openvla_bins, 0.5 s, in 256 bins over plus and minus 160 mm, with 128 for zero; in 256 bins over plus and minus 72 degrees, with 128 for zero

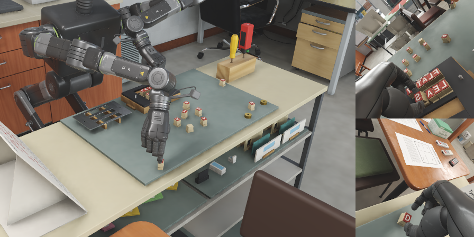R -50 109 1226, -4 85 52, -11 51 -85, 15, tips 15 26 124, 15 68 126, 6 44 74, -10 41 66, -22 40 60. L -95 -142 1587, 6 90 43, -70 -27 66, 6, tips 16 -32 124, 16 -61 125, 6 -45 62, -10 -43 56, -22 -42 51. Base. Camera 793, 4 -85 -52

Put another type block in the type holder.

128 128 128 128 128 128 39 128 128 128 128 128 128 128 128 128 128 128 128 128 128 128 126 134 130 128 126 126 0 128 128 128 128 128 128 128 128 128 128 128 128 128 128 128 128 128 128
